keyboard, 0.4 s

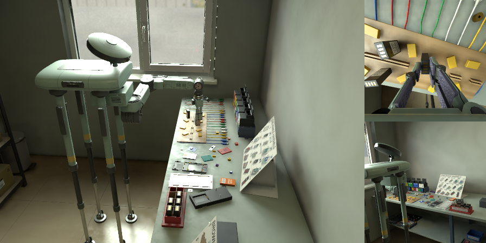R 117 957 1955, 0 100 0, 18 0 -98, 20. Base. Camera 1809, 0 46 89, 100 0 0

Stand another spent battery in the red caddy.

> r15 x5
